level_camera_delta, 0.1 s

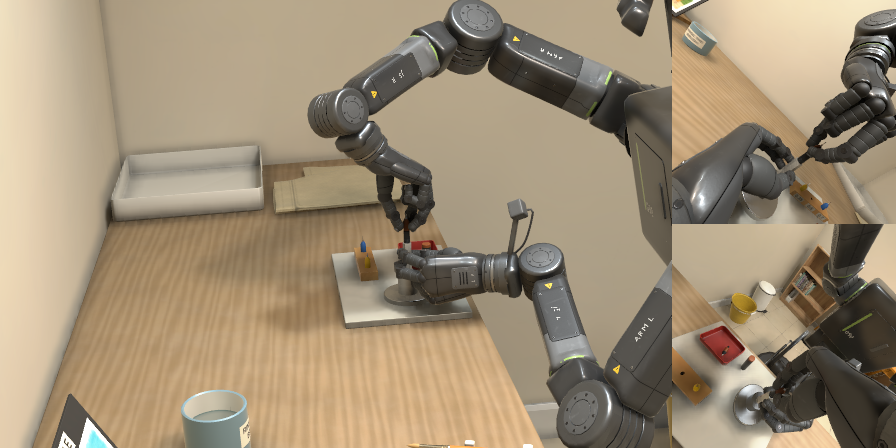R 74 600 1673, 0 100 0, 95 0 31, 3, tips 15 37 124, 24 54 126, 7 56 126, -10 42 56, -22 42 51. L 78 658 1666, -56 9 83, 83 0 56, 6, tips 15 -35 124, 24 -56 126, 5 -57 125, -10 -43 56, -22 -42 51. Base. Camera 741, -2 34 94, 100 6 0

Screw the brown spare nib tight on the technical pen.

R501500499500453500506t500496500i500505499m500505500r500499501l501499501 L500500500500500500494t502479492i497513495m500509496r500501500l501501501 B500500500
